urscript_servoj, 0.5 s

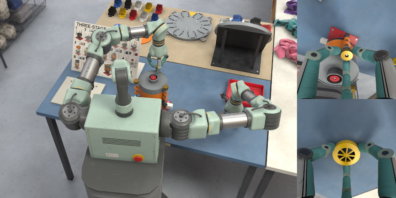R joints 90 80 -112 104 -119 81 -99, 382 -495 815, 0 0 -100, 18 -98 0, 52, tips 0 -35 145, 28 18 145, -30 18 145. L joints 109 -4 -100 66 -101 106 -13, 517 -90 1041, 0 0 -100, 68 -73 0, 29, tips 0 22 145, 19 -12 146, -20 -12 145. Torso joints 342. Base. Camera -789 -188 2211, 67 8 -74, 11 -99 0
servoj([1.5767, 1.4021, -1.9499, 1.8082, -2.0719, 1.4221, -1.7330]) # right
rq_move(161) # right
set_thumb([0.000, -0.035, 0.145]) # right
set_index([0.028, 0.018, 0.145]) # right
set_middle([-0.030, 0.018, 0.145]) # right
servoj([1.9086, -0.0742, -1.7498, 1.1546, -1.7710, 1.8527, -0.2208]) # left
rq_move(202) # left
set_thumb([0.000, 0.022, 0.145]) # left
set_index([0.019, -0.012, 0.146]) # left
set_middle([-0.020, -0.012, 0.145]) # left
set_torso([0.342])
set_base([0.000, 0.000, 0.0000])

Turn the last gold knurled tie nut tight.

rq_move(187) # right
set_thumb([0.001, -0.017, 0.140]) # right
set_index([0.001, 0.002, 0.132]) # right
set_middle([-0.006, 0.008, 0.136]) # right
servoj([1.8736, -0.0653, -1.6868, 1.1602, -1.8556, 1.9023, 1.0547]) # left
rq_move(193) # left
set_thumb([0.000, 0.025, 0.146]) # left
set_index([0.021, -0.013, 0.147]) # left
set_middle([-0.022, -0.013, 0.147]) # left
set_base([0.000, 0.000, -0.0003])
